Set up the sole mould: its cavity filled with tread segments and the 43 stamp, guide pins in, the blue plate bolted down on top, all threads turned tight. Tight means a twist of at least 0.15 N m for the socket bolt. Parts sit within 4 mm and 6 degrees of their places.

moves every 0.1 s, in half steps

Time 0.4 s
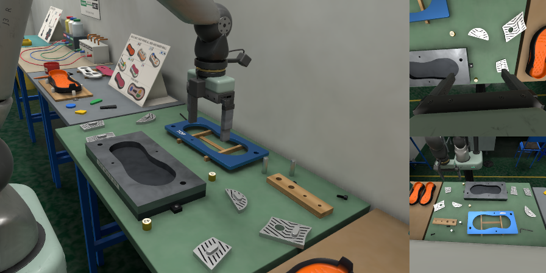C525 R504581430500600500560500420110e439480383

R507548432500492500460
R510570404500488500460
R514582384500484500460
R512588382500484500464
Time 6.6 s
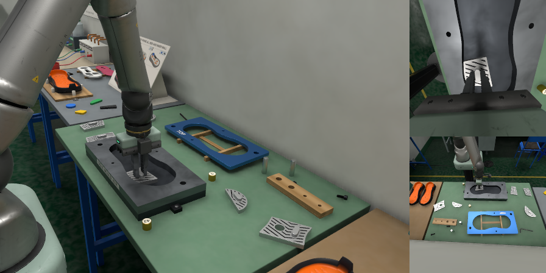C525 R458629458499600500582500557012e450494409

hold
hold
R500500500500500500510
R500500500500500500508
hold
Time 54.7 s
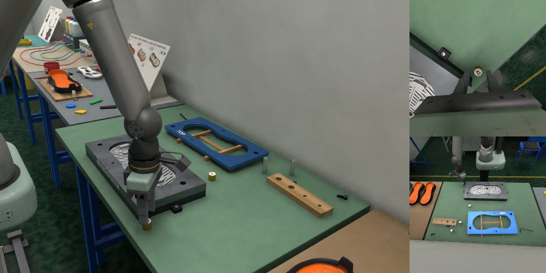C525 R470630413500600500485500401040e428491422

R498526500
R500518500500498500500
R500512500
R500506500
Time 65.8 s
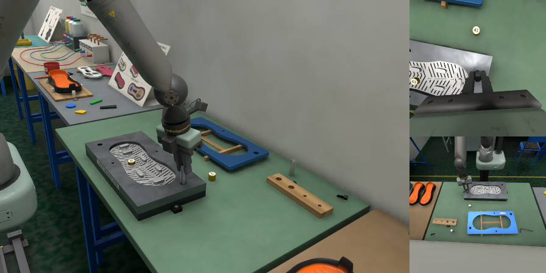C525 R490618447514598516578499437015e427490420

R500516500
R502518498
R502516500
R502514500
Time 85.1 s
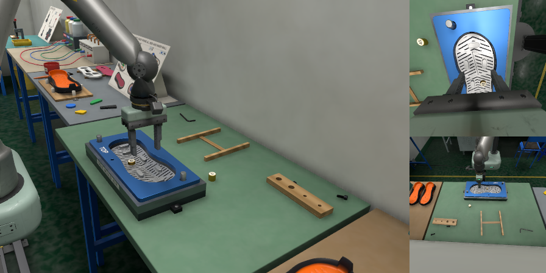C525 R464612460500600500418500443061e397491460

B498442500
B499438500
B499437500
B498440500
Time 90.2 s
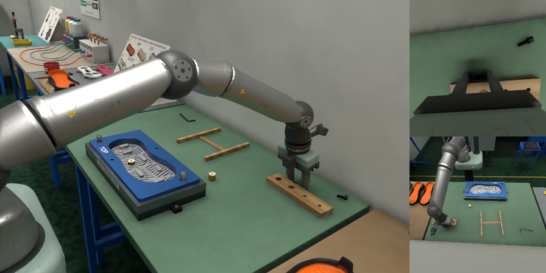C525 R572637464518598512555500416044e484547424

R500500502500500500460
R500500500500500502460
hold
hold
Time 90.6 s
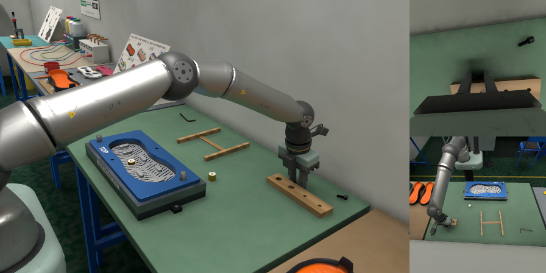C525 R572637464517598512555501416028e484548424

hold
R500488500
R498474500
R484452502
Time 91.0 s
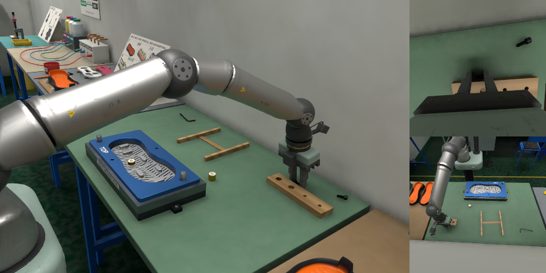C525 R572634464517598512555501416028e484546423

R466440505500496500500e464436513
R432456513500490500500
R404490518498486500500
R394524520498486500500
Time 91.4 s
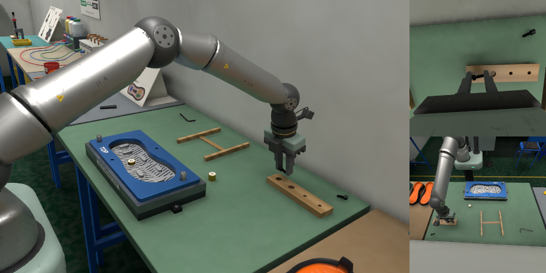C525 R558626466517598513560501420028e473530427

R402544518498486500500
R434540513500490502500
R464524507500496502500
R486518502
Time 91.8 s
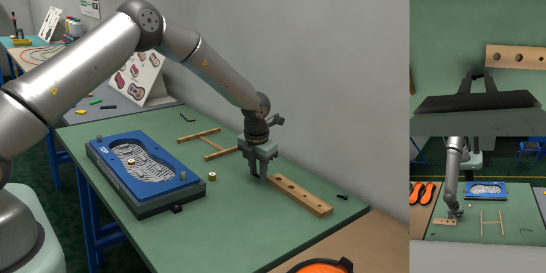C525 R543634469515598514565500424028e466525430

R496516502
R500512500
R502508500
R500506500
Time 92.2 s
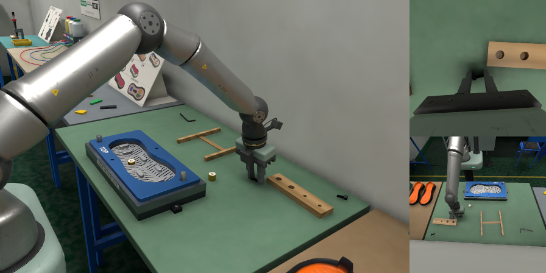C525 R542637469515598514565500424028e467526430

R500504500
hold
R500500500500498500500
hold
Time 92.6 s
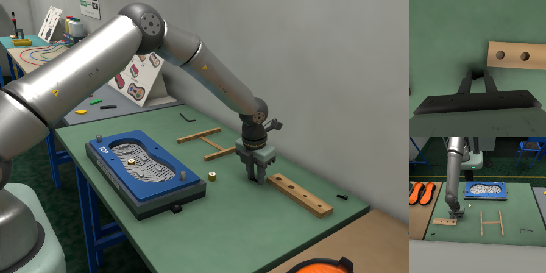C525 R542637469515598514566500425028e467526430

hold
R500500500500500500513
hold
hold
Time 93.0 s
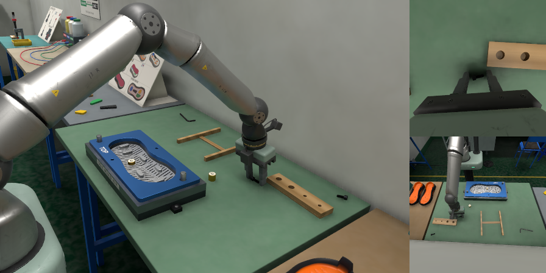C525 R542637469515598514566500425041e467526430

hold
R500498500
R500488500
R498476502498496502500
R494468502490478510500
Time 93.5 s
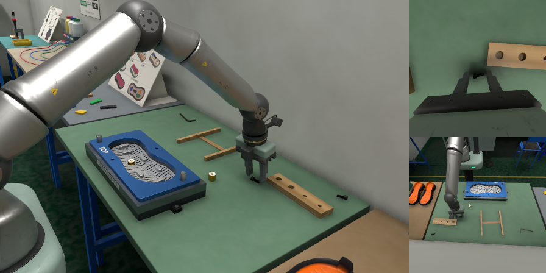C525 R542633469513598513569500427041e466525430

R492470502480458518489
R490484500468436521500
R488496498456418523500
R490500496448412519500
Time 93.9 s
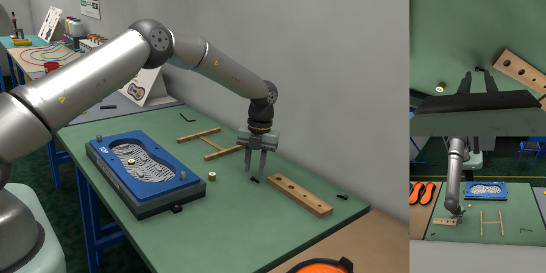C525 R540630469497599487596499472030e471534431

R494498494442410511500
R496496496440408499500e463566557
R502496500444410491500
R504494504450418483500
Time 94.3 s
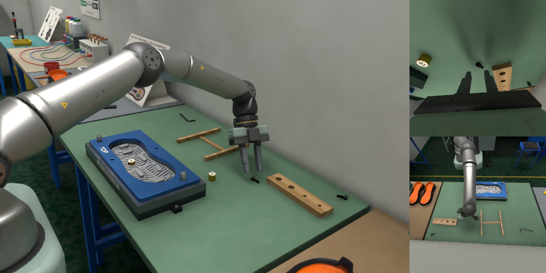C525 R540629469521585451592500539030e464547442

R508494504458428479500
R506494506472450483500
R504496504486474490500
R502500500496490494500
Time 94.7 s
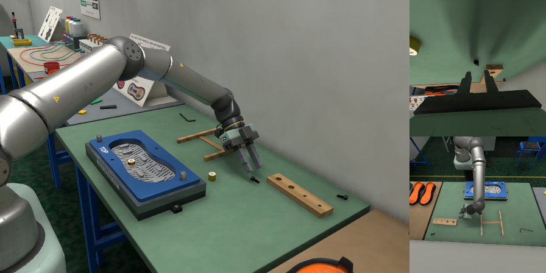C525 R541628469545572447576501565030e452546448

hold
R500500500
hold
R500500500500498500500
R498502498500490500500
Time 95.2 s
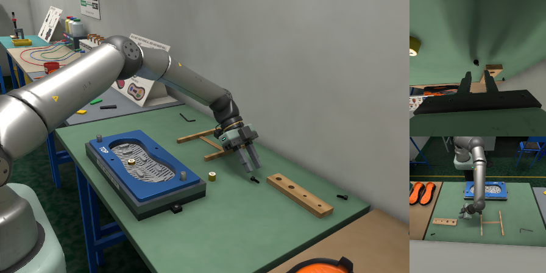C525 R541628469546572448575500566030e451545449

R498504498500482500500
R498514500500484500500
R500524502500492500500
R500528500500496500500
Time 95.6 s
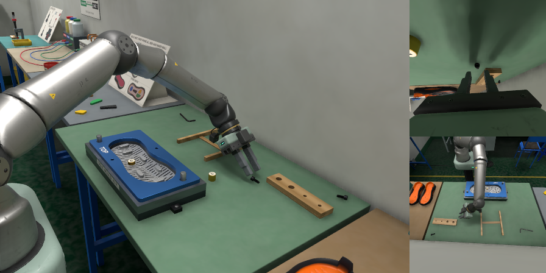C525 R540631469551572453568500573030e449543449

R500524500
R500520500
R502514500
hold
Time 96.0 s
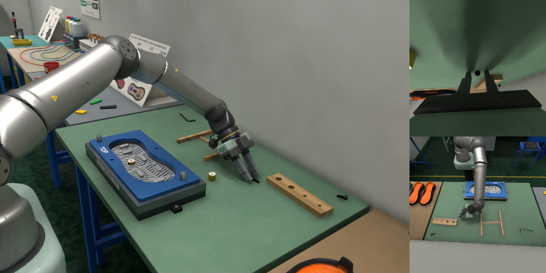C525 R541636469551572453567500574030e449546450

hold
R500500500500500500470
hold
hold
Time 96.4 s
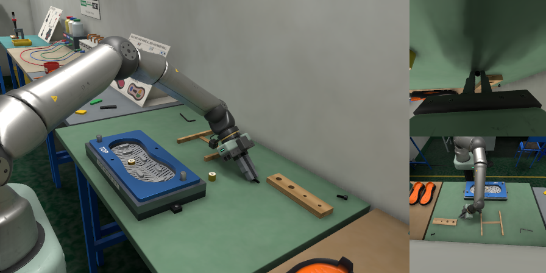C525 R541636469551572453567500574012e449546450

hold
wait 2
R494490502502500502500
R482478504506500508500
R460452511514500516500
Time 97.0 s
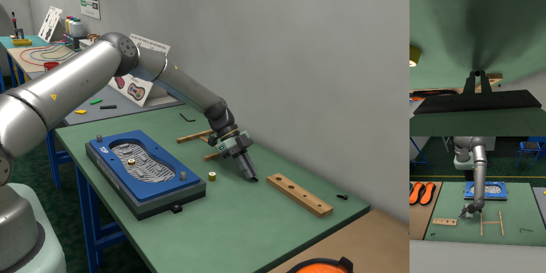C525 R539633470550574455567500574012e449542449

R438430517523498526500
R418420522531498535500e487380444
R405428526533498539500
R399454528535498543500
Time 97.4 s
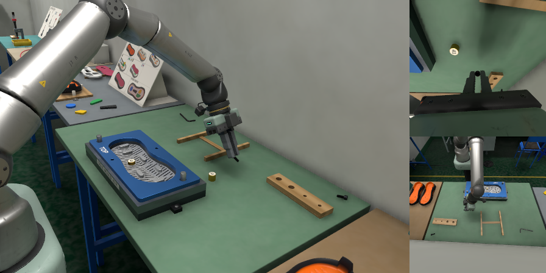C525 R522618474531591473566500575012e446518438

R399480528537498543500
R399496528537498543500
R397500530535498545500
R397498530535498545500
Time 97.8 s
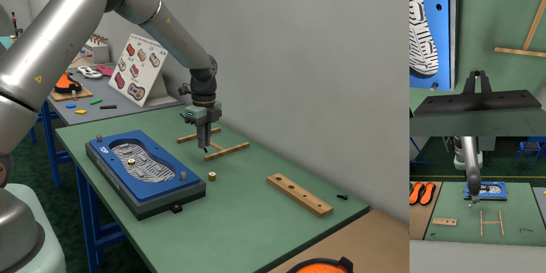C525 R500615481501600500565500576012e450506425

R397498530537498545500
R397498528537496545500
R401498526535496543500e541496461
R411502526531498539500
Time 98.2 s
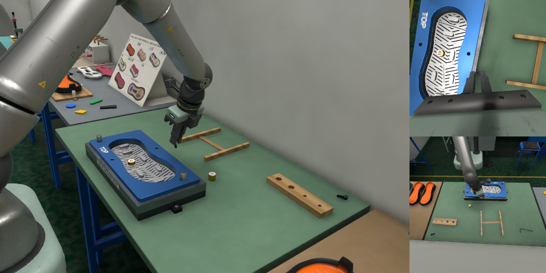C525 R478615486469592525563500578012e458502414

R426508523527500533500
R452510513518500522500
R474508505510500512500
R490506504504500506500
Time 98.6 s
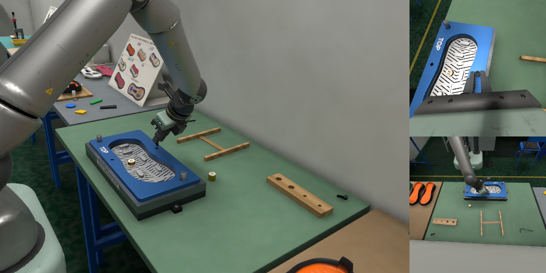C525 R466616490454581537563500578012e465505411

hold
hold
hold
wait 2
R500502498
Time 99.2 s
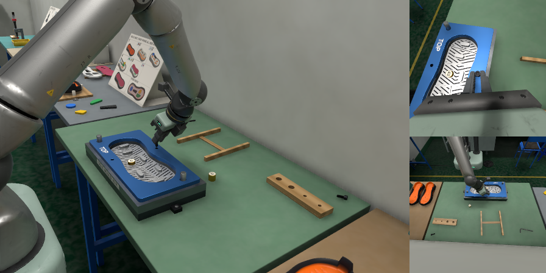C525 R466617490454580537563500578012e465505411

hold
hold
hold
R500502504500498498500
R500506506
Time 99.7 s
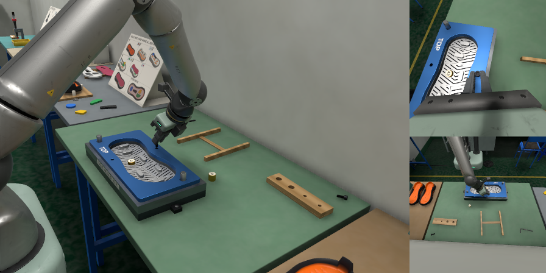C525 R466617490454581537562500578012e465505411

R500510504500500498500
R500512500
R500512500
R500512500
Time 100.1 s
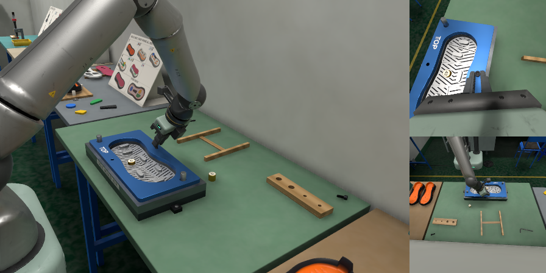C525 R466620490454581537562499578012e466507412

R500510500
R500508500
R500506500
R500504500
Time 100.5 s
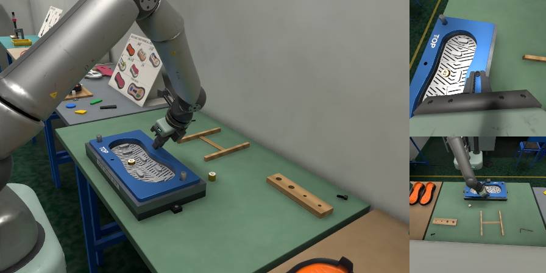C525 R466621490455581537562499578012e467508413

hold
R500502500
hold
hold
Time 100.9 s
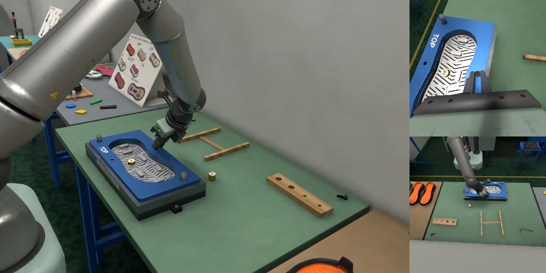C525 R466622490455581537562499578012e467508413

R500500500500500500510
hold
hold
hold
R502498500
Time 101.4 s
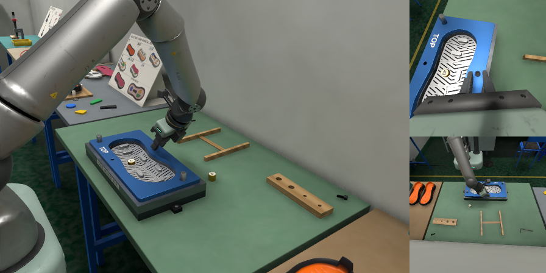C525 R466622490455581537562499578022e467508413

R508486498500504500500
R522476492500508500500
R554472485500516500500
R590474478502528502524
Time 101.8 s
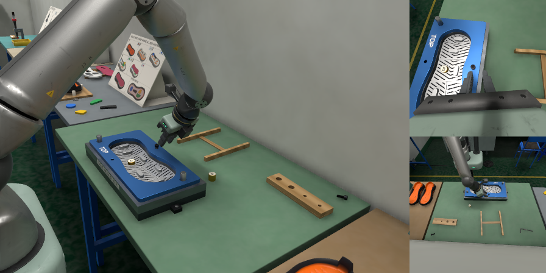C525 R472618489457581540567499574022e467506409

R617484470502536502500
R631494465502540502500e527506471
R637500465502542502500
R639500463502544502500
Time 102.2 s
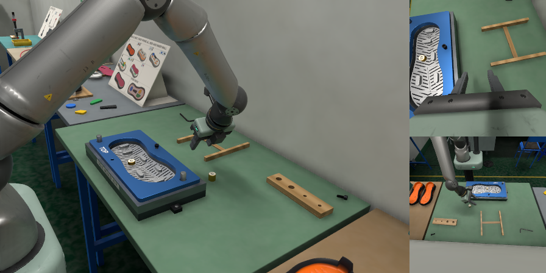C525 R504616481472580553588500547046e473507402

R639500463502544500500
R639500463502544500500
R639500463502542500500
R639500461502542500500
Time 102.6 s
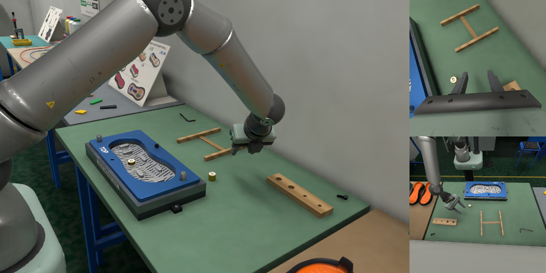C525 R531615473487579560598500520046e481512397

R639498461502544500500
R639500461502544500500
R639500461502544498500e532544501
R639504461502544498500e530550505
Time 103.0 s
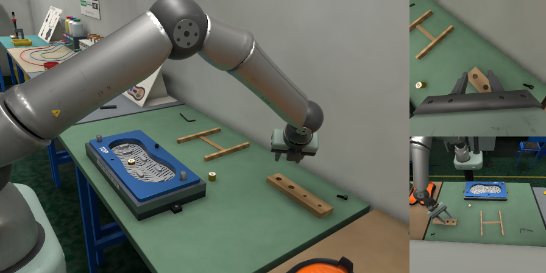C525 R565615463510578562599500483046e488521396

R639520461502544498500e538568507
R639538459502542498500e542588507
R625552462504538498500e540600507
R603556470502534498500e536602505
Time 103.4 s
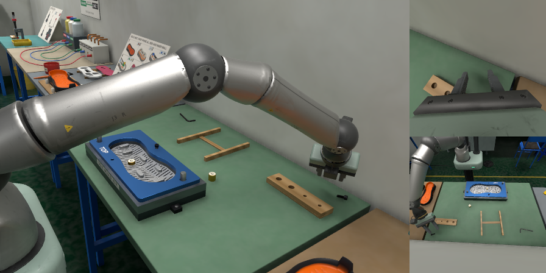C525 R593624455528577557589501455046e497539397

R568542481500522498500e520576502
R536520491502512498500
hold
R502502500
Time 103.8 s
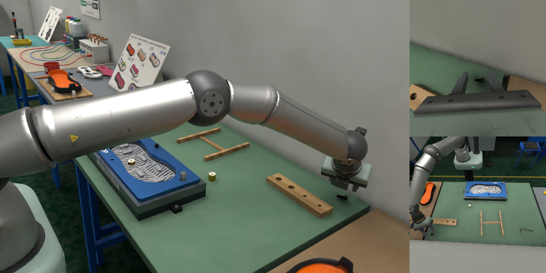C525 R600628453533576555585501448046e500550397

hold
hold
R502502496498506500500
R502506492498512500500
R500514492498512500500
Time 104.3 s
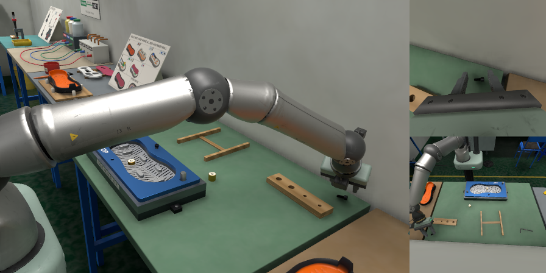C525 R601629452536577553583500444046e499549398

R500522494
R500528498500502500500
R500526500
R500518500
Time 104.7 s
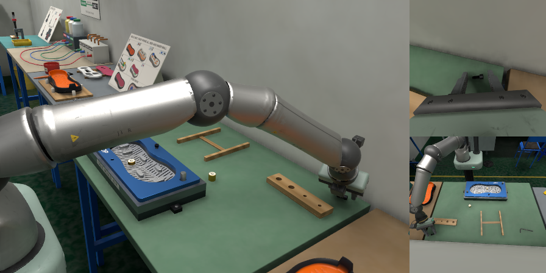C525 R601634451537577552581500442046e500551398

R500514500
hold
hold
hold
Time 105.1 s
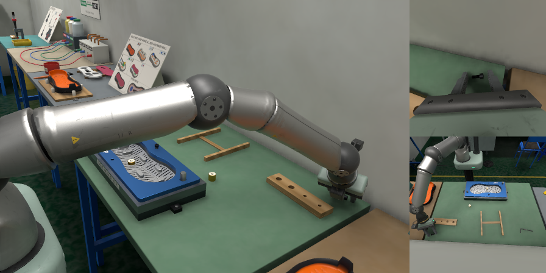C525 R601636451537577552581500441046e500552398

R500500500500500500460
R500500500500500500460
R500500500500500500463
hold
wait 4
